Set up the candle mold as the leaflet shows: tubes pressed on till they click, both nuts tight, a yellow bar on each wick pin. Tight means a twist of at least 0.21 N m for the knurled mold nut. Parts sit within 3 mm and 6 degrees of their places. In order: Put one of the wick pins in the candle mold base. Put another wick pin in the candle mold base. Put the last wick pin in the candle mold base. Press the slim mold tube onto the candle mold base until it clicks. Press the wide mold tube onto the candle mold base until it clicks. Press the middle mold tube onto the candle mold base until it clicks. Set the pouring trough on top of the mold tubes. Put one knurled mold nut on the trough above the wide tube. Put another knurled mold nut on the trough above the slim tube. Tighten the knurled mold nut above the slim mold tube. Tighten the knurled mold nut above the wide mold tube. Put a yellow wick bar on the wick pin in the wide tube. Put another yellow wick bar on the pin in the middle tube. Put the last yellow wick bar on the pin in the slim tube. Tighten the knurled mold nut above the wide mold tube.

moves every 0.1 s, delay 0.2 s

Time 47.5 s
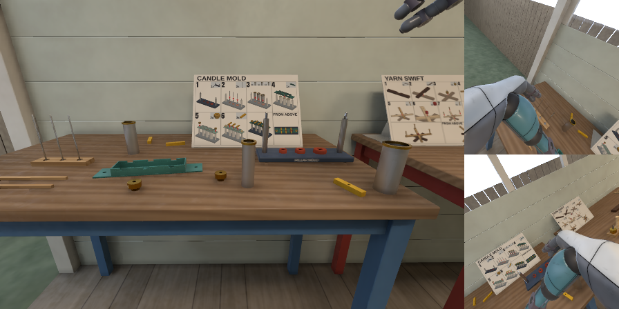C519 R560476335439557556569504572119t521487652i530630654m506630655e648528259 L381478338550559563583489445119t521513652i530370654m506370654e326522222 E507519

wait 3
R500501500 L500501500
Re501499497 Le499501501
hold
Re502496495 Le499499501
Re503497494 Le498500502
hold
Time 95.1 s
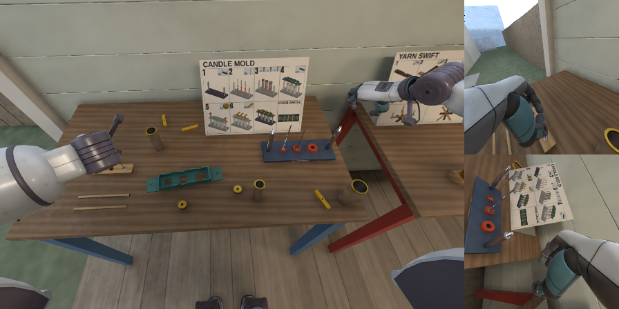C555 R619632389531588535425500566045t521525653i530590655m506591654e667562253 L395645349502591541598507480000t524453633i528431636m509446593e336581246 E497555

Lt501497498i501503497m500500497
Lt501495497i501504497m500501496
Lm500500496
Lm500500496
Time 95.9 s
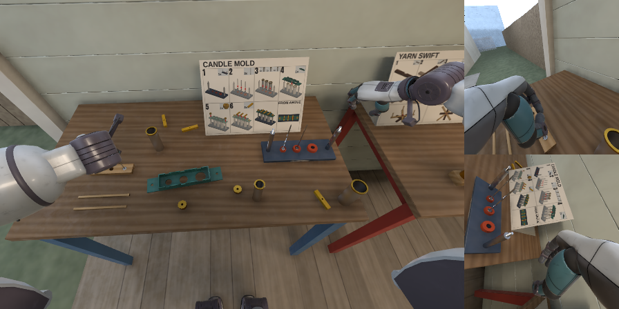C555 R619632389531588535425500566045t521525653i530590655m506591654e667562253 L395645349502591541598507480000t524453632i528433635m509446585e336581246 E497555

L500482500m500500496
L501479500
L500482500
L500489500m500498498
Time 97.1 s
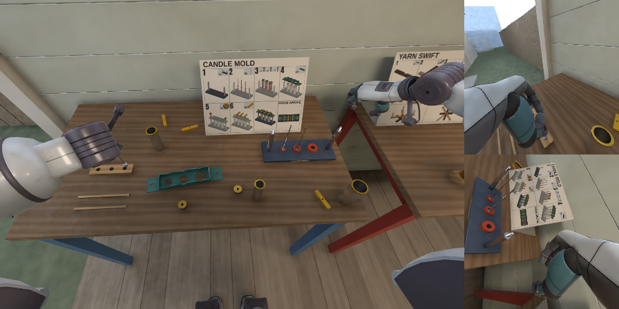C555 R619632389531588535425500566045t521525653i530590655m506591654e667562253 L402635348504591541597507476000t524453632i528433635m509444578e337580248 E497555

L552500490499508499500e519526524
L552498491500508499500e521525525
L552500491500508500500e524526526
L552498493500509500500e527526528
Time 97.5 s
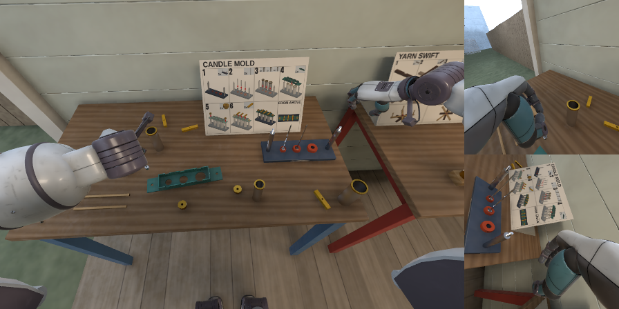C555 R619632389531588535425500566045t521525653i530590655m506591654e667562253 L424635344509591540593506464000t524453632i528433635m509444578e343589257 E497555

L552498494499509499500e529525529
L552500495499508499500e532524530
L552498498500508500500e532513536
L546498500500508500500e525491544
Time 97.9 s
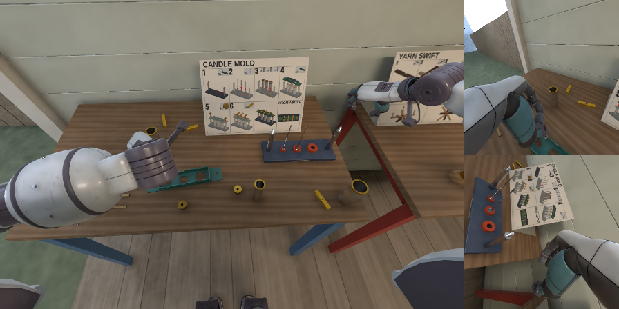C555 R619633389531588535425500566045t521525653i530590655m506591654e667562252 L444634341514591539589506454000t524453632i528433635m509444578e355601269 E497555

L538499501499507500500e518477545
L535499503499506499500e519477543
L541499504499507499500e527483542
L549499505499508499500e535491540
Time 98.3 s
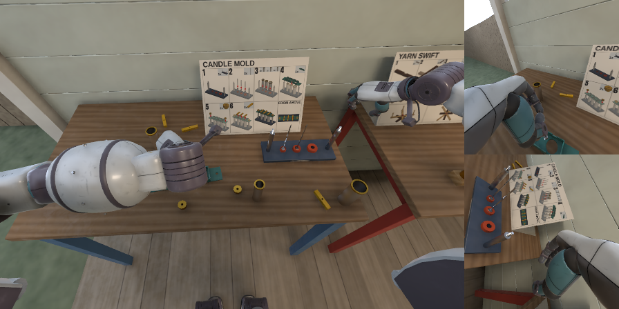C555 R619633389531588535425500566045t521525653i530590655m506591654e667562253 L464634341518591537583507444000t524453632i528433635m509444578e366600287 E497555

L552497507499508499500e540498535
L553498507499508500500e541503529
L552499507499509500500e541505525
L552497507500509499500e540503523
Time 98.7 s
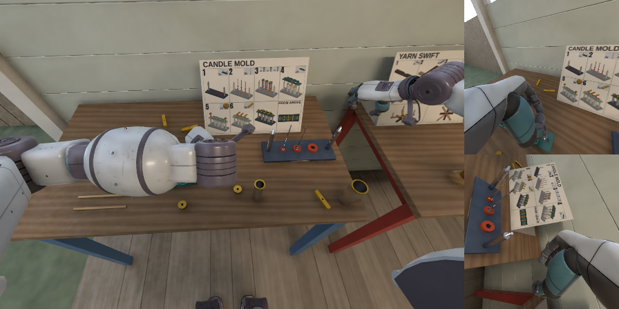C555 R619632389531588535425500566045t521525653i530590655m506591654e667562252 L488633343523591534576506435000t524453632i528433635m509444578e381595304 E497555

L552498506500509499500e540503520
L552498507500509499500e540502519
L552498510500509499500e539499517
L552499512499509499500e538498516
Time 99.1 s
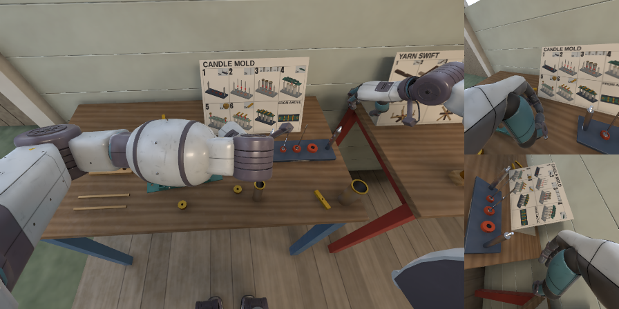C555 R619632389531588535425500566045t521525653i530590655m506591654e667562253 L511632346527591530566505425000t524453632i528433635m509444578e399597314 E497555

L551497515500508499500e537495514
L550498517500508499500e536495513
L549498519500509499500e534493512
L548498521500509499500e533493510
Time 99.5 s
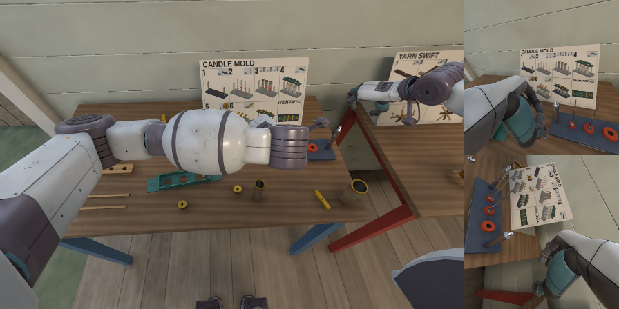C555 R619632389531588535425500566045t521525653i530590655m506591654e667562253 L534631351530592526557505418000t524453632i528433635m509444578e417596322 E497555

L548497522500509499500e532492509
L548498523500509499500e533492508
L548499523500509499500e533492507
L547498523501508499500e533492505
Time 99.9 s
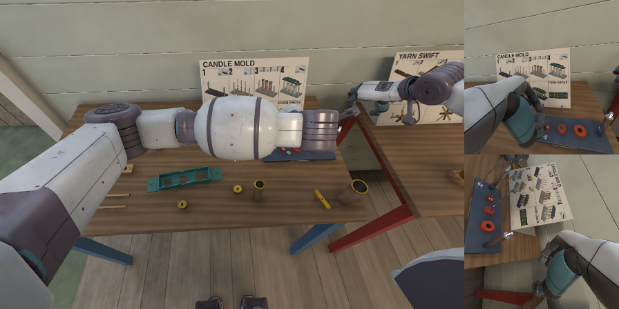C555 R619632389531588535425500566045t521525653i530590655m506591654e667562253 L555631360533592521545504411000t524453632i528433635m509444578e433593327 E497555

L545499522501508499500e532492504
L541503520500508498500e528495502
L527512514500505498500e518502499
L512517507501502499500e507506497
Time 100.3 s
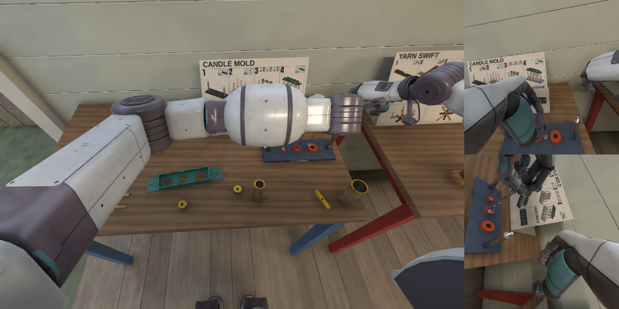C555 R619632389531588535425500566045t521525653i530590655m506591654e667562253 L573630368535592517535504407000t524453632i528433635m509444578e448589329 E497555

L502513502
hold
L498500501
hold
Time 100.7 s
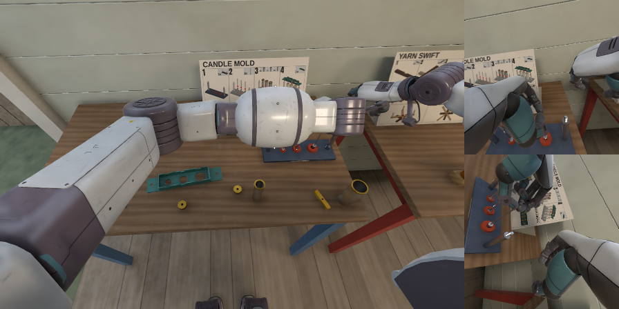C555 R619632389531588535425500566045t521525653i530590655m506591654e667562252 L581636372537592515531504405000t524453632i528433635m509444578e454590329 E497555

hold
hold
L500504501
L500508501
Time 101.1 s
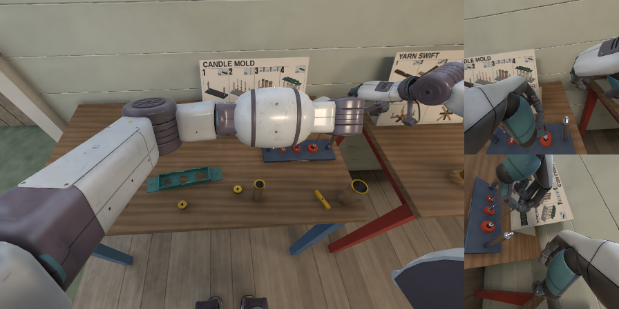C555 R619632389531588535425500566045t521525653i530590655m506591654e667562252 L581636372537592516531504405000t524453632i528433635m509444578e454590329 E497555

L500510501
L500509500
L500506499
hold
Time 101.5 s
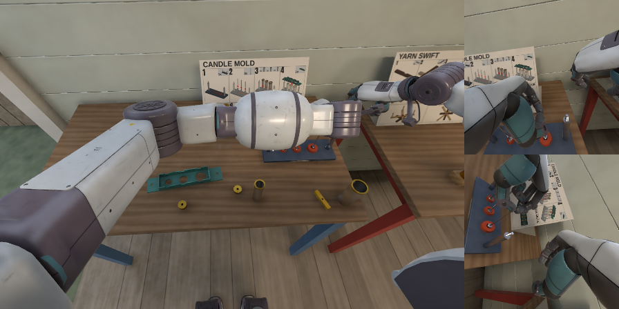C555 R619632389531588535425500566045t521525653i530590655m506591654e667562252 L581639372537592516531504405000t524453632i528433635m509444578e454591328 E497555

hold
Lt501497499i500503499
L500501500t500499500i500501500
Lt500501500i500499500
L500500500
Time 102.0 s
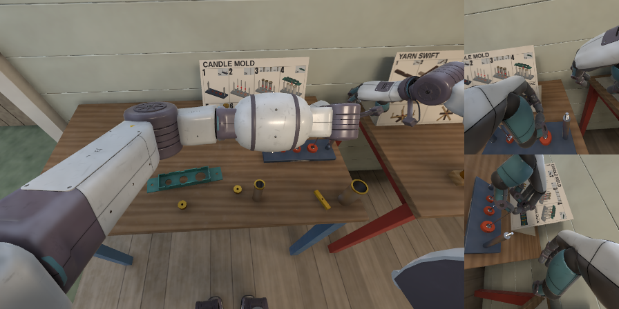C555 R619632389531588535425500566045t521525653i530590655m506591654e667562252 L581640372537592516531504405000t524453632i528433635m509444578e454592328 E497555

Lt500501500
Lt500501500i500499500
Lt500503500i500497500
Lt500507500i499492500m500501504
Lm500502509
Lt500503501m500502509
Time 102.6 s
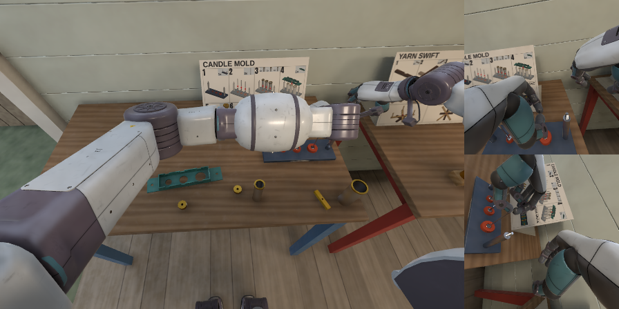C555 R619632389531588535425500566045t521525653i530590655m506591654e667562252 L581640372537592516531504405000t524455632i528430635m509444578e454592327 E497555

Lm500500509
hold
Lm500500504
hold
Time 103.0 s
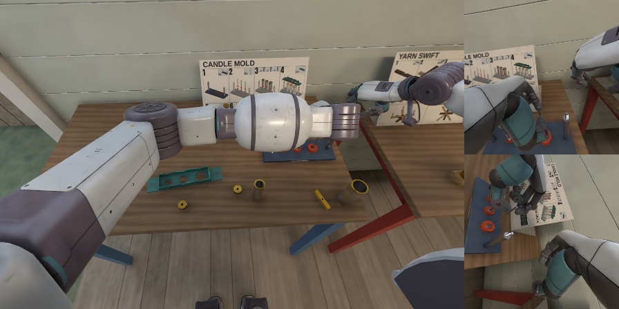C555 R619632389531588535425500566045t521525653i530590655m506591654e667562252 L581640372537592516531504405005t524460633i527423635m509446589e454592327 E497555

hold
L500493500
L500487500
L500484500e500490504
